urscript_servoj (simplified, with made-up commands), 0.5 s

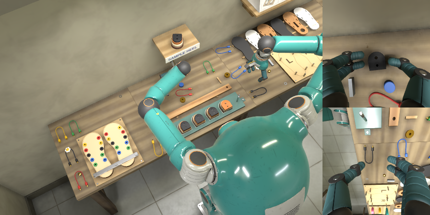R joints 75 91 -48 129 98 -90 57, 375 -297 144, 0 -2 -100, 100 2 0, 51, tips 0 -35 145, 12 33 147, -12 33 147. L joints 98 31 -83 75 -124 70 -23, 646 34 21, 48 5 -88, -9 -99 -11, 48, tips 0 33 130, 12 -32 130, -12 -32 130. Torso joints 436. Base. Camera -216 453 1475, 44 -17 -88, -46 -88 -6
right: servoj([1.3165, 1.5906, -0.8367, 2.2542, 1.7091, -1.5777, 0.9957])
right: rq_move(152)
right: set_thumb([0.000, -0.035, 0.145])
right: set_index([0.012, 0.033, 0.147])
right: set_middle([-0.012, 0.033, 0.147])
left: servoj([1.7019, 0.5497, -1.4404, 1.3123, -2.1577, 1.2167, -0.4087])
left: rq_move(158)
left: set_thumb([0.000, 0.033, 0.130])
left: set_index([0.012, -0.032, 0.130])
left: set_middle([-0.012, -0.032, 0.130])
set_torso([0.436])
set_base([0.000, 0.000, 0.0000])

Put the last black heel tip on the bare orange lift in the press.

right: rq_move(151)
right: set_thumb([0.000, -0.035, 0.146])
right: set_index([0.012, 0.034, 0.147])
left: servoj([1.6789, 0.5317, -1.4550, 1.2895, -2.1882, 1.1925, -0.3913])
left: rq_move(157)
left: set_thumb([0.000, 0.033, 0.129])
